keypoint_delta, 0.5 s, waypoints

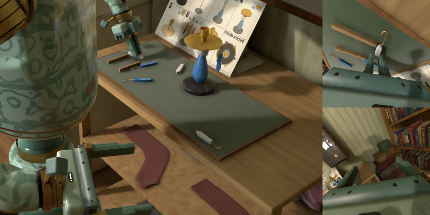R -18 571 636, 95 7 29, 27 25 -93, 110. L -51 892 1667, 37 90 -25, 57 -1 82, 13. Base. Camera 1656, 2 56 83, 100 -4 0

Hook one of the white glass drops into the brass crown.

R500500499 L507445459509492486538484502 B500500500
